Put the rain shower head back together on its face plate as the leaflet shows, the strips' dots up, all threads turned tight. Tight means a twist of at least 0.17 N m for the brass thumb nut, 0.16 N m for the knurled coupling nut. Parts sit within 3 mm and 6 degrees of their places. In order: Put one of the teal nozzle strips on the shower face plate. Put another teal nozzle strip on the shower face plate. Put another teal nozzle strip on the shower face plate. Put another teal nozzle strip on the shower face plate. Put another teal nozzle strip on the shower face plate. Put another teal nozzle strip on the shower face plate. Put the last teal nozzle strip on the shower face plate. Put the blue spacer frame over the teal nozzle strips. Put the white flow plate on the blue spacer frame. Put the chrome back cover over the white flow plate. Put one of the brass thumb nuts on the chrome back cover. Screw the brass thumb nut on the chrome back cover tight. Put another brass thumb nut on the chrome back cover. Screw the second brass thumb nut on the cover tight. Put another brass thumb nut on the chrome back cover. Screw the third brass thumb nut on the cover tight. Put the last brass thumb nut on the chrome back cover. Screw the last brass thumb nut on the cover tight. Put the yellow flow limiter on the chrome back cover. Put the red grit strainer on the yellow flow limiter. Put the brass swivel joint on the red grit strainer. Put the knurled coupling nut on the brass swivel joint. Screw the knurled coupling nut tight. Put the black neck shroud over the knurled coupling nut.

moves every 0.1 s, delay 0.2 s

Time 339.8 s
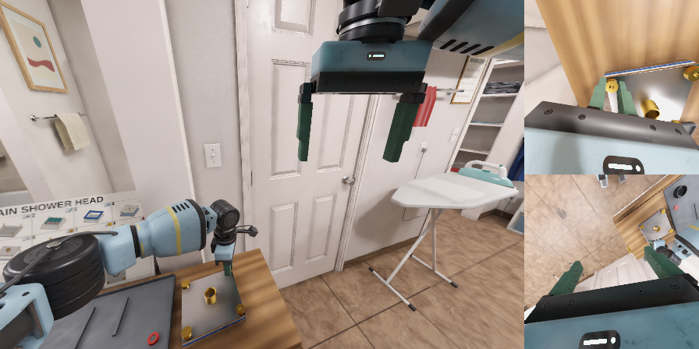C522 R530516309500600500400500504110e588497272 L474624356500600500490500400020e420560301

L500500500499553500500
L500500500499553500500e501497501
L500500500500553500500
L500500500500554500500
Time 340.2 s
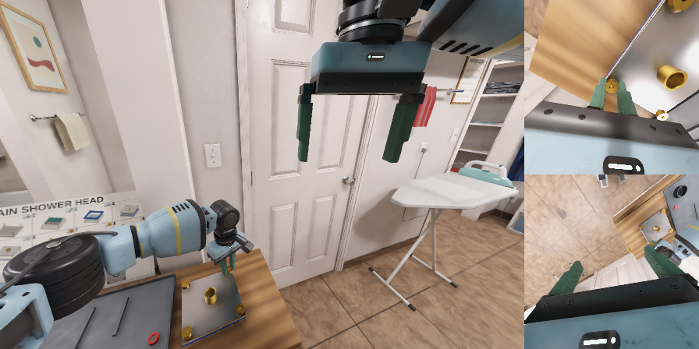C522 R530516309500600500400500504110e588497273 L474624356500600500422500438020e420560301

L500500500499554500500
L501500500499553500500e502498500
L501500500500553500500
L501500500500553500500
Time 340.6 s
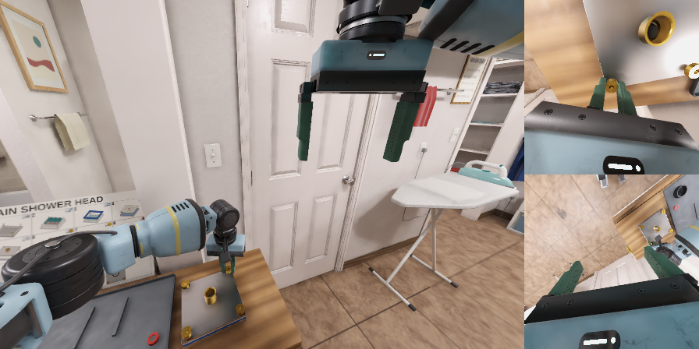C522 R530515309500600500400500504110e588497272 L474624356500600500401500513020e420560301

L501500500500554500500
L501500500500554500500e501497500
L501500500500553500500
L501500500500553500500
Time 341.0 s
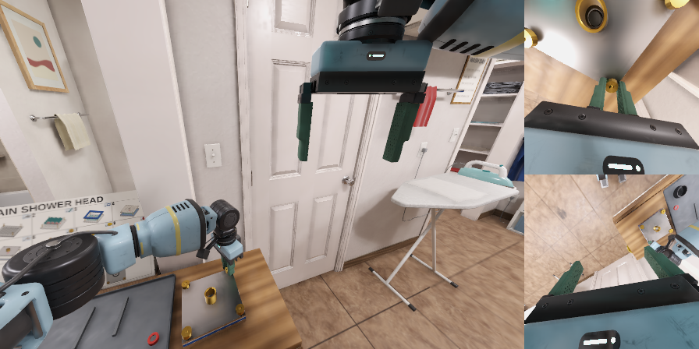C522 R530516309500600500400500504110e588497272 L474624356500600500441500581020e420560301

L501500500500550500510
L501500500500531500500
L500500500500511500500
hold
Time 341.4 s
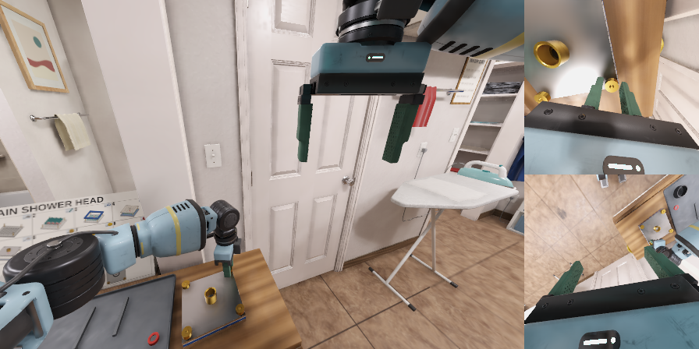C522 R530516309500600500400500504110e588497273 L474624356500600500510500599030e420560301

L499500500500496500500
L500500500500478500500e501497501
L500500500500459500500
L500500500500449500500
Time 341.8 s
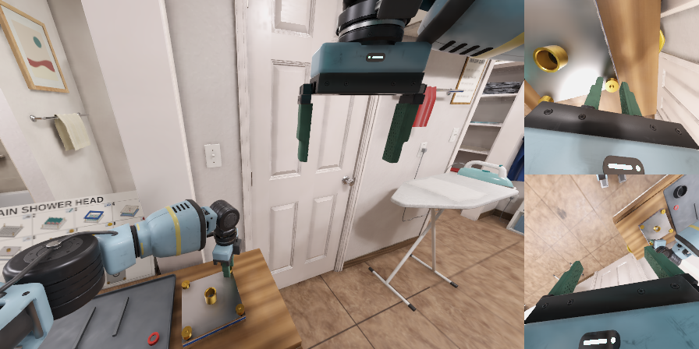C522 R530516309500600500400500504110e588497273 L474624356500600500508500600030e420560301

L500500499500448500500e500499500
L500500500500448500500
L500500500500447500500
L500501500500447500500e500500501
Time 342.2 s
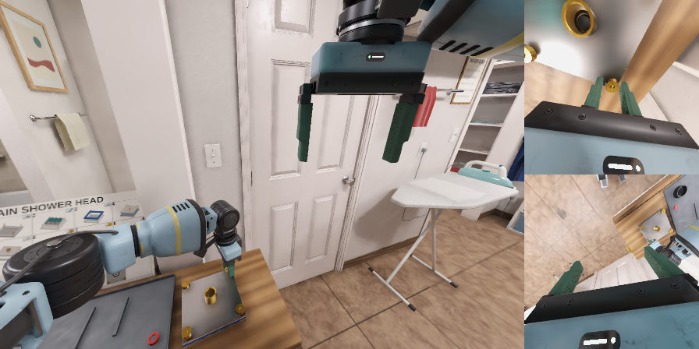C522 R530516309500600500400500504110e588497273 L474624356500600500438500579030e420560301

L500500501500448500500
L500499500500448500500
L500499499500448500500e500499500
L500500500500448500500
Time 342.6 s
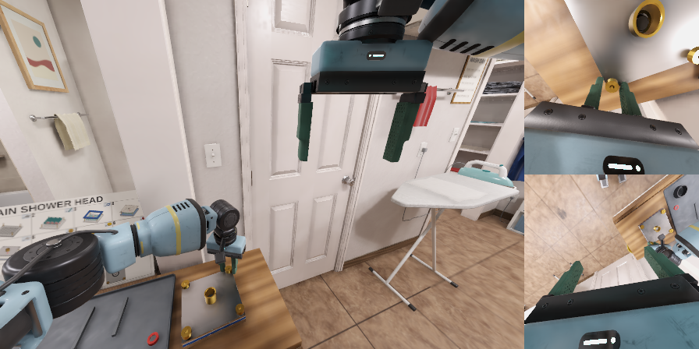C522 R530515309500600500400500504110e588497272 L474624356500600500401500511030e420559301

L500500500500448500500
L500501500500447500500e500500500
L500500500501447500500
L500500500501448500500
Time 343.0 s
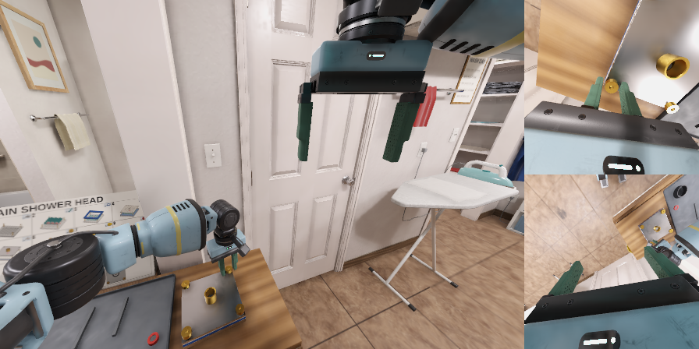C522 R530516309500600500400500504110e588497272 L474624355500600499422500438030e421560301

L500500500500448500500
L500500501500448500500e501499500
L500500500500451500500
L500500500500469500500
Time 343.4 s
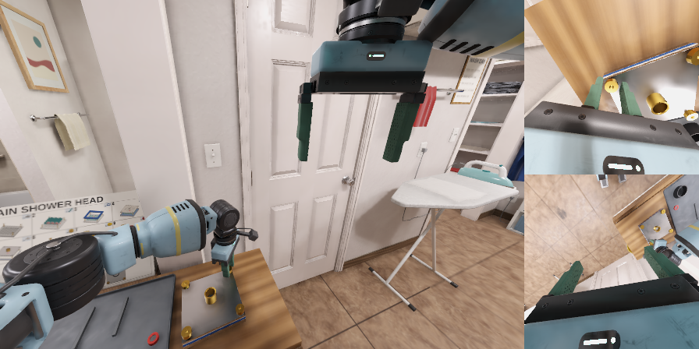C522 R530516309500600500400500504110e588497272 L474624356500600500489500401030e420560301

hold
hold
hold
L500500500500500500470
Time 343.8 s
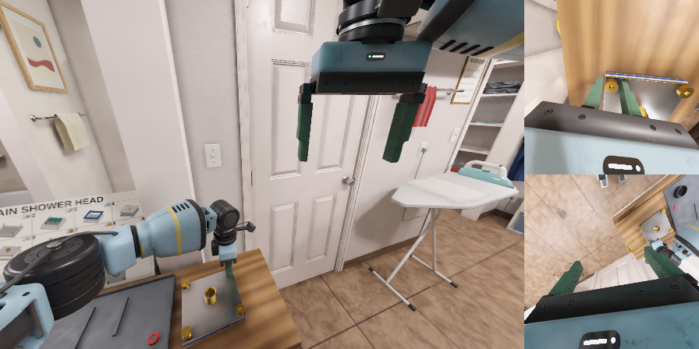C522 R530516309500600500400500504110e588497272 L474624356500600500526499403030e421560301

hold
hold
hold
L500500499500513500500
L500500499500536500500
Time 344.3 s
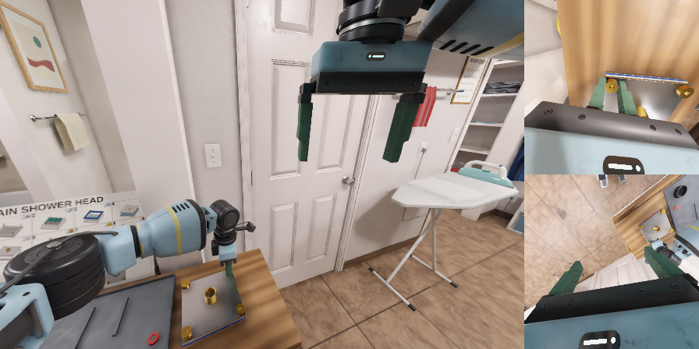C522 R530516309500600500400500504110e588497272 L474624356500600500526500403021e420560301

L500500499500553500500e500497500
L500500500500558500500
L500500500500558500500
L500500500499558500500e500499500
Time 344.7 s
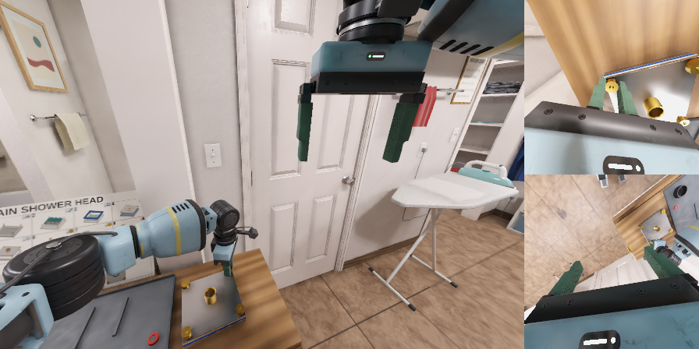C522 R530516309500600500400500504110e588497272 L474624356500600500491500400021e420560301

L500500500499558500500
L500500500500558500500
L500500500500559500500e500498500
L500500500500559500500
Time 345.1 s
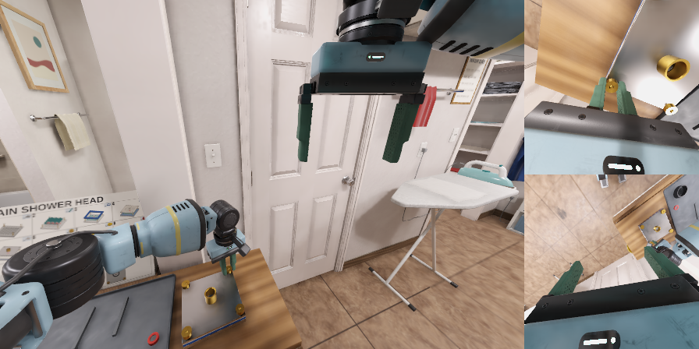C522 R530516309500600500400500504110e588497273 L474624356500600500412500453020e420560301

L500500500500558500500
L500500500500558500500
L500500500500558500500e501497501
L500500500500558500500
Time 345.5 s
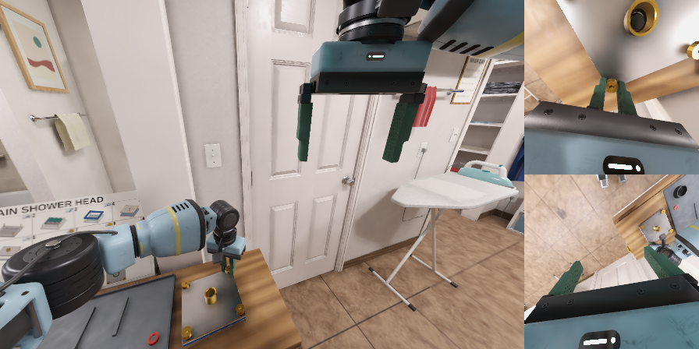C522 R530516309500600500400500504110e588497273 L474625356500600500404500527020e420560301

L500500500500559500500
L500500500500559501500
L500500500500545501510e501498501
L500500500500522500500
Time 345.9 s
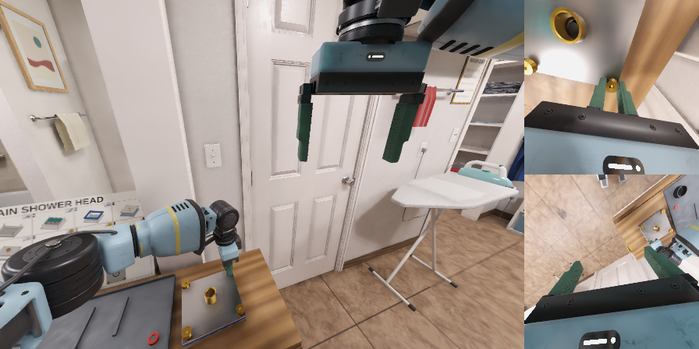C522 R530516309500600500400500504110e588497273 L474625356500600500459500591020e420560301

hold
hold
L500500500500487500500
L500501500500466500500
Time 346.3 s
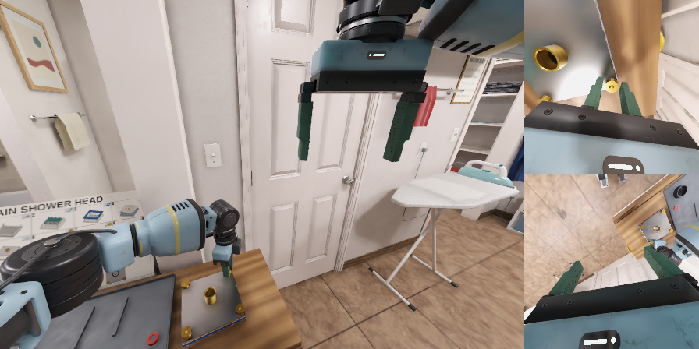C522 R530515309500600500400500504110e588497272 L474624356500600500511500599030e420559301

L500500500500452500500e502499501
L500500500500448500500
L501499500500447500500
L500501499500447500500
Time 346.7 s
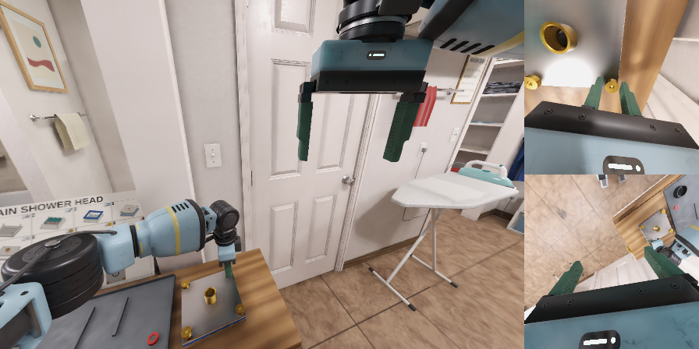C522 R530516309500600500400500504110e588497272 L474625356500600500469500595030e420559301

L500500500500447500500e501498501
L500500500500447500500
L500499500500447500500
L500500500500448500500
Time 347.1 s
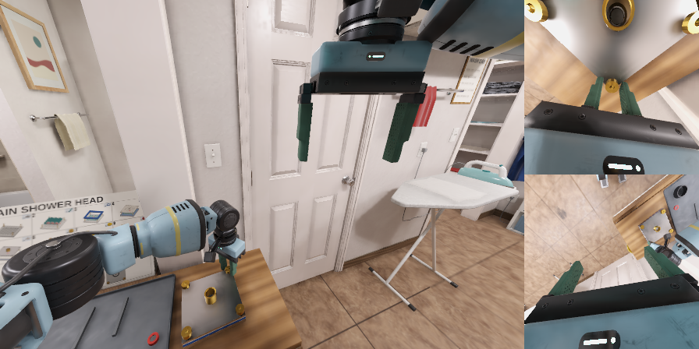C522 R530516309500600500400500504110e588497272 L474625356500600500410500544030e420560301

L500500501500447500500e500499500
L500500500500447500500
L500500500501447500500
L500500500501447500500e500499500
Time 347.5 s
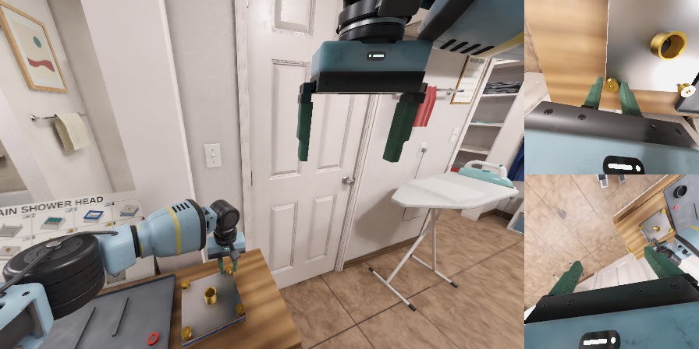C522 R530516309500600500400500504110e588497272 L474624356500600499406500466030e421560301

L500500500500447500500
L500500500500447500500
L500501499500448500500e500501500
L500500500500447500500
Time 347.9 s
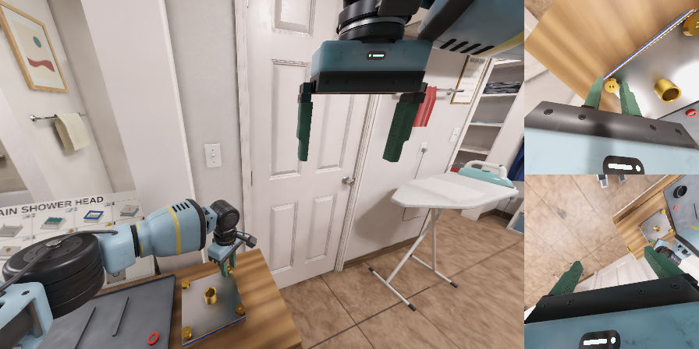C522 R530516309500600500400500504110e588497272 L474624356500600500458500409030e420560301

L500500500500459500500
L500501500500480500500
hold
hold
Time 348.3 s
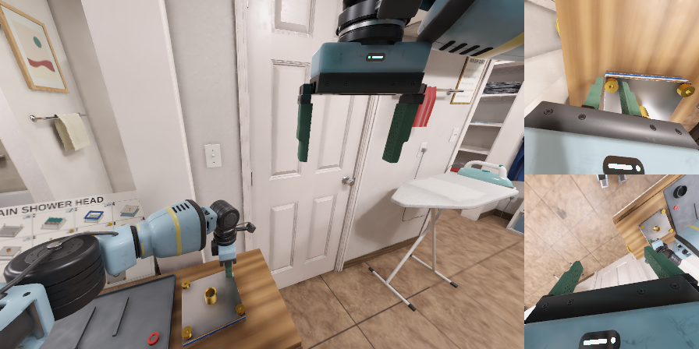C522 R530516309500600500400500504110e588497273 L474625356500600499529499404030e420561301

L500500500500501500470
hold
hold
hold
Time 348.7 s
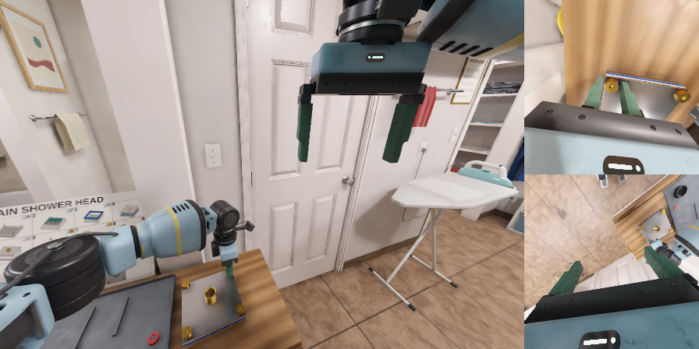C522 R530516309500600500400500504110e588497273 L474625356500600500534500406030e420561301

L500500500500503500500
L500500500500522500500
L500500500500542500500e500497501
L500500500500551500500
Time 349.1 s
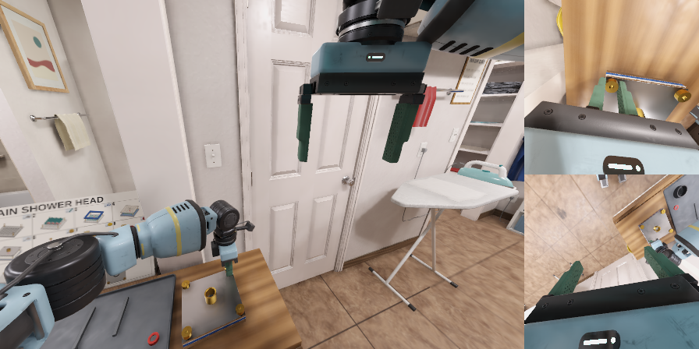C522 R530516309500600500400500504110e588497273 L474625356500600500532500405022e420561301

L500500500500552500500
L500500500500552500500e500498500
L500500500500552500500
L500500500500552500500
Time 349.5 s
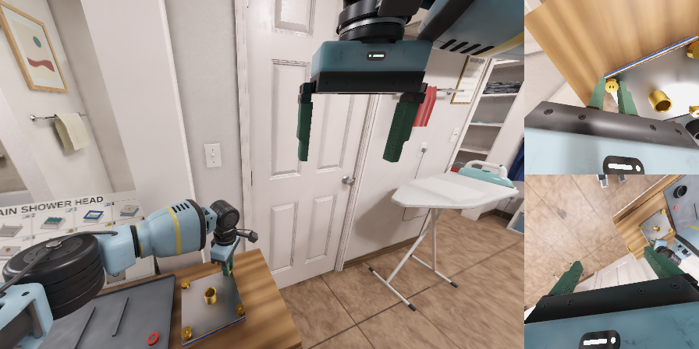C522 R530516309500600500400500504110e588497272 L474624356500600500463500407022e420560301

L500500500500550500500
L500500500500540500500e501498501
L500500500499529500500
L500500500500524500500
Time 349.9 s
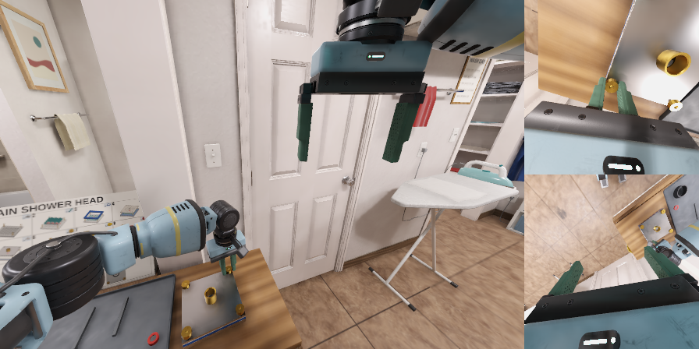C522 R530516309500600500400500504110e588497272 L474625356500600500409500459022e420560301

L500500500500523500500
L500500500500522500500
L500500500500522500500
L500500500500522500500
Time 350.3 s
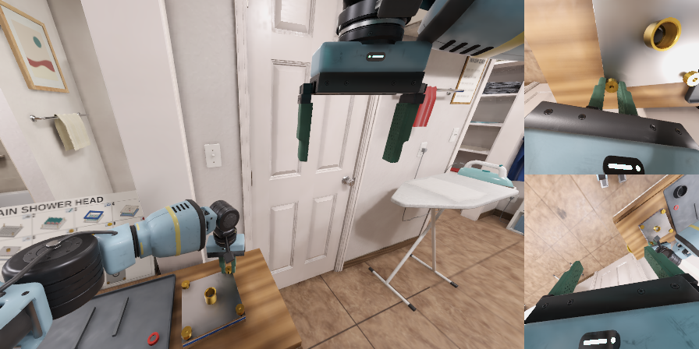C522 R530516309500600500400500504110e588497272 L474625356500600500400500494022e420560301

L500500500500522500500
L500500500500522500500e501497501
L500500500500522500500
L500500500500522500500
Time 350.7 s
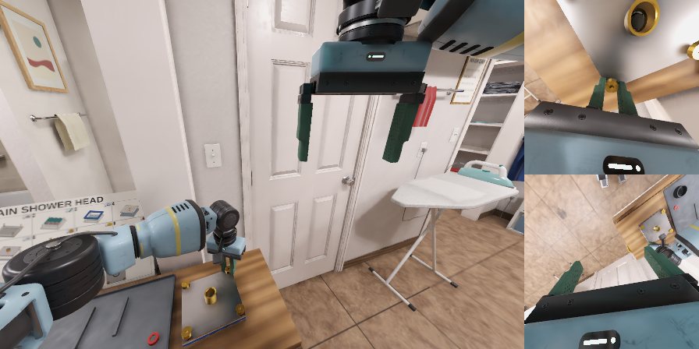C522 R530516309500600500400500504110e588497272 L474625356500600500405500531022e420560301

L500500500500522500500
L500500500500523500500
L500500500500523500500
L500500500500522500500
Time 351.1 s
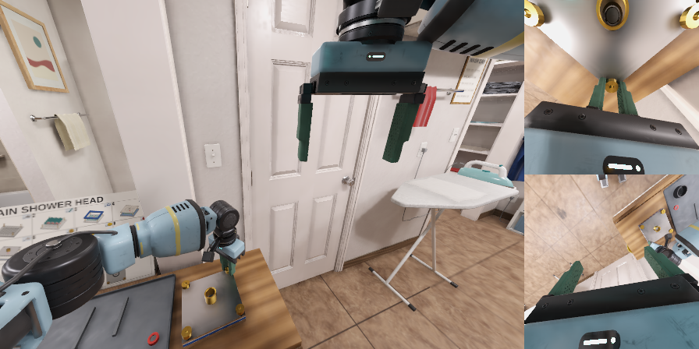C522 R530516309500600500400500504110e588497272 L474625356500600500418500557022e420560301

L500500500500521500500
L500500500500516501500e502497501
L500500500500511501500
L500500500500508500500
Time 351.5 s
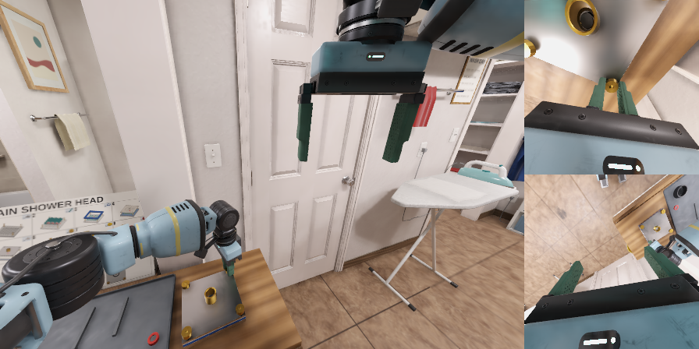C522 R530516309500600500400500504110e588497272 L474625356500600500445500583022e420560301

L500500500500507500500
L500500500500507500500
L500500500500508500500
L500500500500513500500
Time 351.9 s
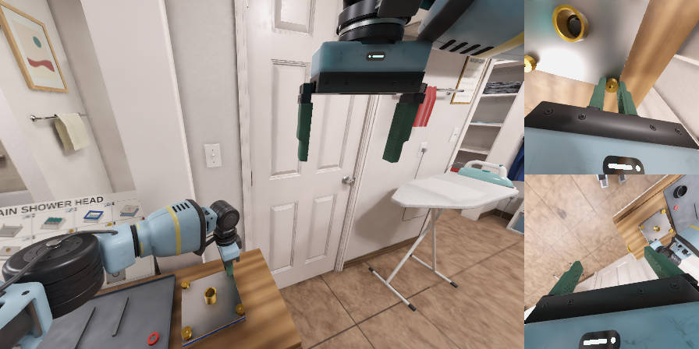C522 R530516309500600500400500504110e588497272 L474625356500600500457500590021e420560301

L500500500500520500500
L500500500500523500500
L500500500500522500500
L500500500500494500500
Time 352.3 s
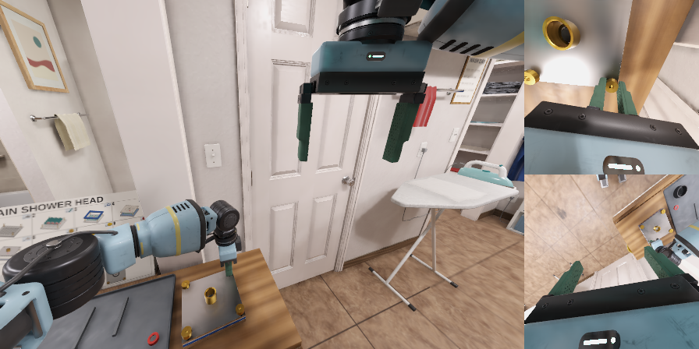C522 R530516309500600500400500504110e588497272 L474625356500600500472500596020e420560301

hold
hold
hold
hold
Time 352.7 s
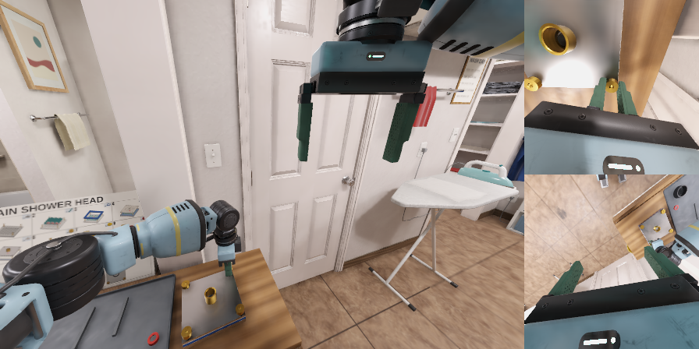C522 R530516309500600500400500504110e588497272 L474625356500600500480500598020e420560301

L500500500500506500500
L500500500500512500500
L500500500500510500500
hold
hold
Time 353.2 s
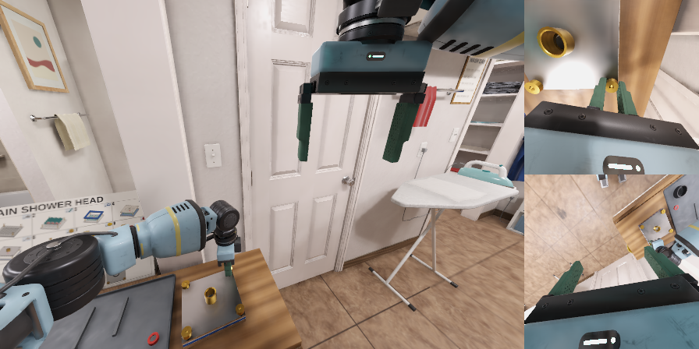C522 R530516309500600500400500504110e588497272 L474625356500600500485500599020e420561301

L500500500500501500510
hold
hold
hold
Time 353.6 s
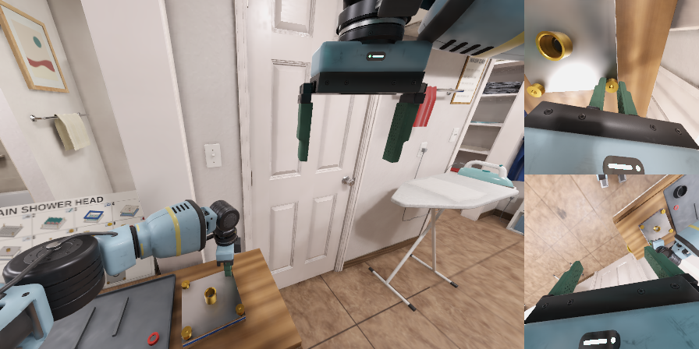C522 R530516309500600500400500504110e588497272 L474625356500600500491500600027e420561301

hold
hold
L500490500
L498481498500499500508
L487478488500493500500e478485496
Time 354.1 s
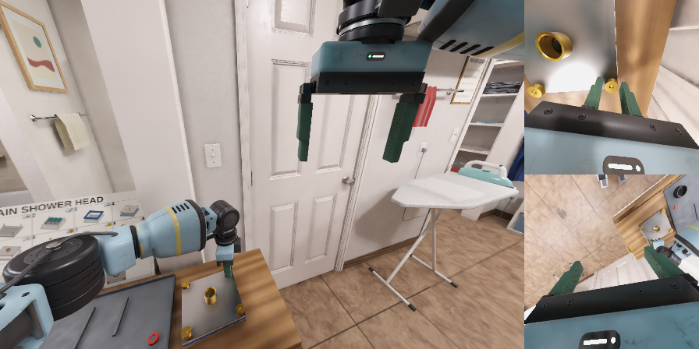C522 R530516309500600500400500504110e588497272 L474624356500600500491500600030e420561301

L473482476500486500500e460486489
L462490466500479500500e448492482
L456497460500475500500e443497475
L453501457499474500500e444499470
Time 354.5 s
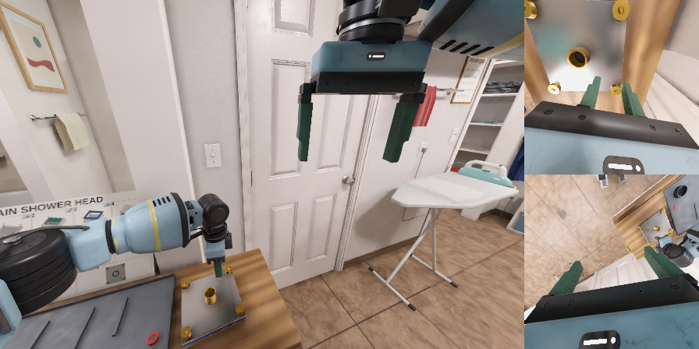C522 R530516309500600500400500504110e588497272 L466616349500600501477499597038e411556299

L453499457499474499500e446498465
L453500456499474500500e451499462
L453501456499474500500e454499458
L454500457499474500500
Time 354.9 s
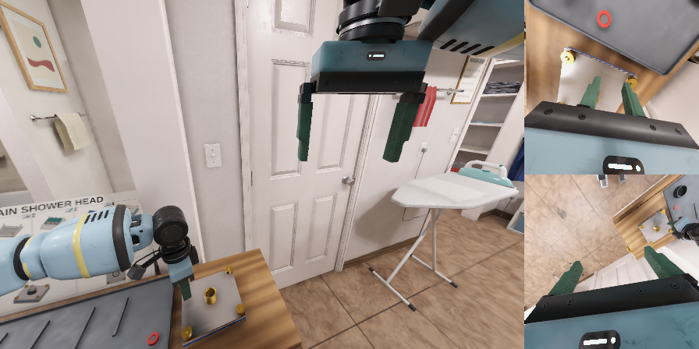C522 R530516309500600500400500504110e588497272 L446616331500600501442500581038e387554286

L453501457499474500500
L453500457499474500500
L453500457499474500500
L453500458500474500500
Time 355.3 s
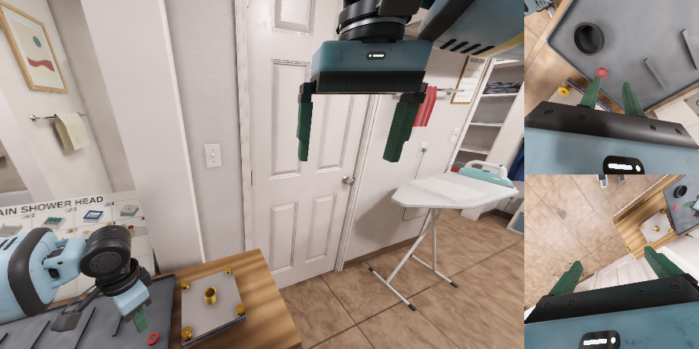C522 R530516309500600500400500504110e588497272 L426616312500600500415500553038e368554266

L452500458500475500500
L452500459499475500500
L452500459499474500500
L453500458499474500500
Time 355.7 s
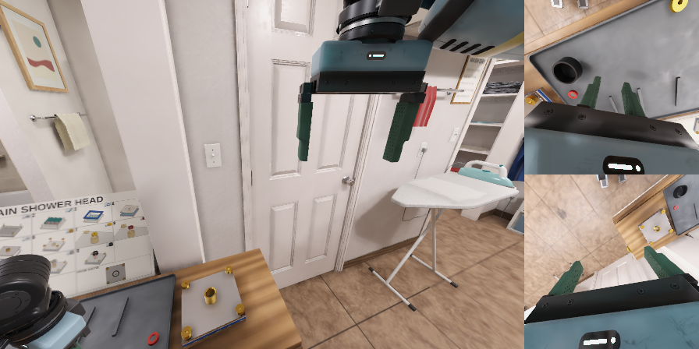C522 R530516309500600500400500504110e588497272 L407616296500600501402500522038e356553238

L456501458499475501500e503499435
L463506463500479501500
L472513470500483500500
L483517482499490500500
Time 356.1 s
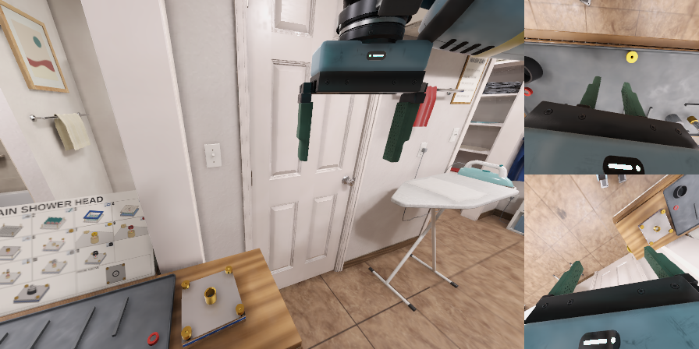C522 R530516309500600500400500504110e588497272 L387616278500600500401500483038e354552209

L493517493
L498513499
L500508500
hold
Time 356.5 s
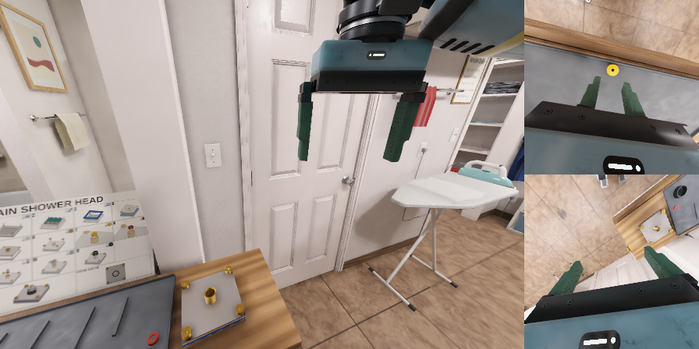C522 R530515309500600500400500504110e588497272 L379622270500600500405500467038e356551198

L500501500
hold
hold
L502505497
L503511495
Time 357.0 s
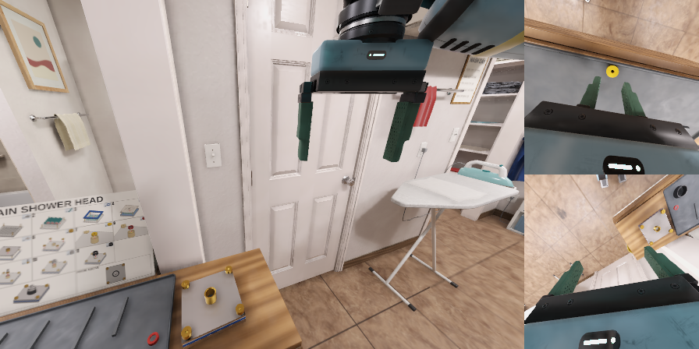C522 R530515309500600500400500504110e588497272 L379624270500600500405500468038e356551198

L502513495
L502511496501499500500
L501510497
L500508498500500500500
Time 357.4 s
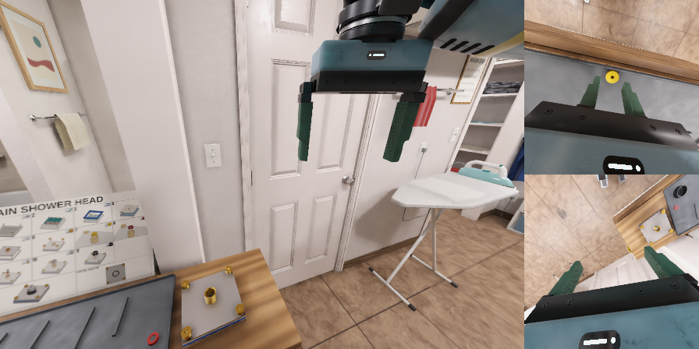C522 R530515309500600500400500504110e588497272 L380628268500600500405500468038e356550198

L500505500
hold
hold
L500499500500500500462
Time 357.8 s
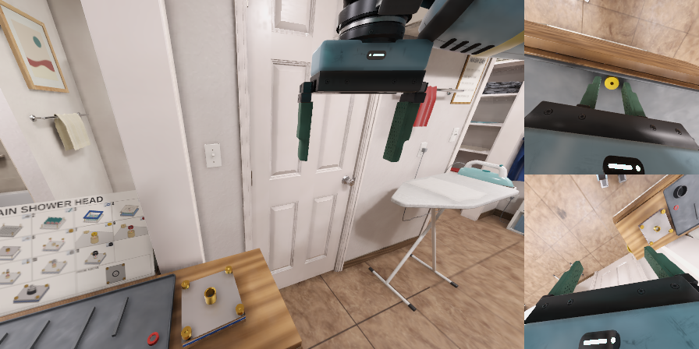C522 R530515309500600500400500504110e588497272 L380632267500600500406500467038e356550199

hold
hold
hold
hold
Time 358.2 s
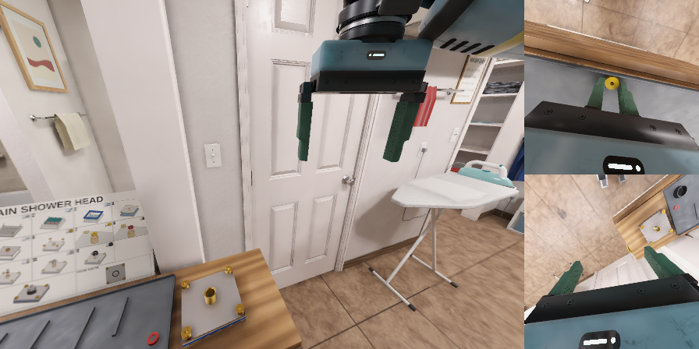C522 R530515309500600500400500504110e588497272 L380631268500600500406500467023e356550199

hold
L500491500e501503495
L500480501
L502467503
L507461508
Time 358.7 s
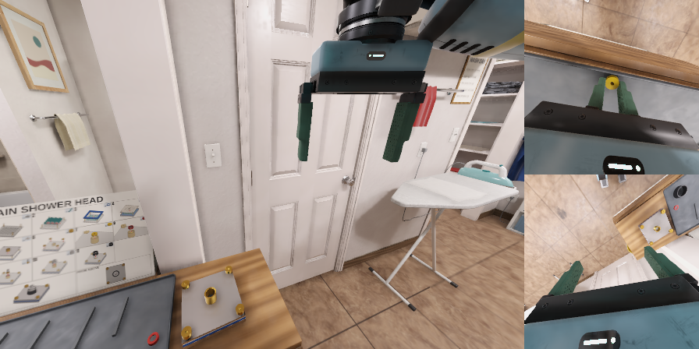C522 R530516309500600500400500504110e588497272 L380630268500600500406500467022e356551198

L518469525
L530484541500499500500
L540494545
L547498540500499500500
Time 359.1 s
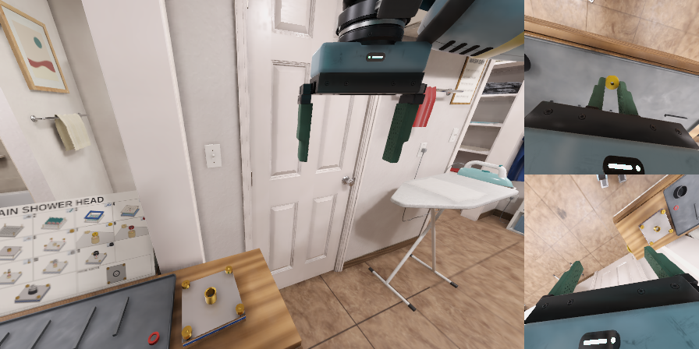C522 R530516309500600500400500504110e588497273 L385615275500600500406500467022e355551201

L551498535
L552498532500499499500
L552499532500499499500e516501566
L552500534
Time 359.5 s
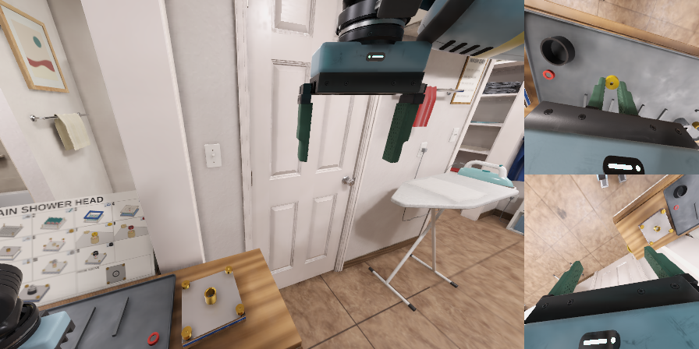C522 R530516309500600500400500504110e588497273 L406614292500600500406500466022e354553230

L551498536501499500500
L550499536
L548499537500499499500
L547499538
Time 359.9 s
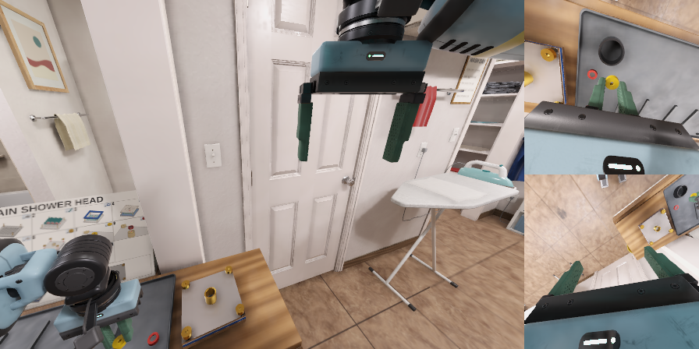C522 R530516309500600500400500504110e588497272 L428613306500600500407500464022e363553259

L547498539501499500500e542499545
L547499538501499500500e544498540
L542499534501499500500e541499532
L534499528
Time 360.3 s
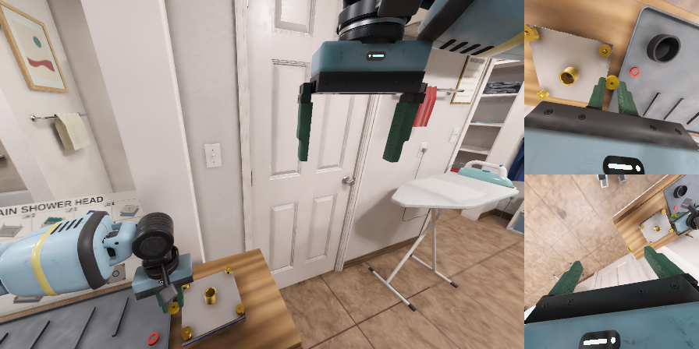C522 R530516309500600500400500504110e588497272 L449613323500600499407500463022e381554281

L523501520
L515503514
L508504508
L503504504
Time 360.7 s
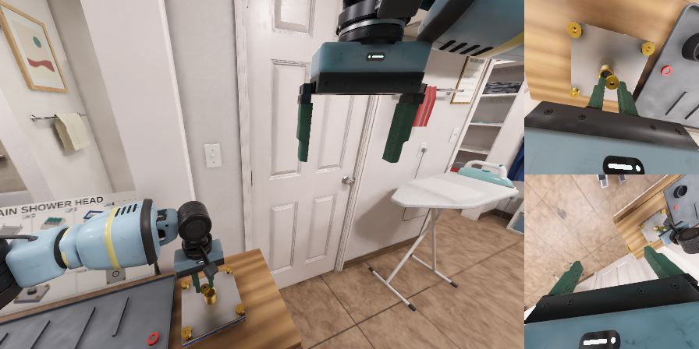C522 R530516309500600500400500504110e588497272 L463613334500600500408500462022e396554292

L501503501
hold
hold
hold
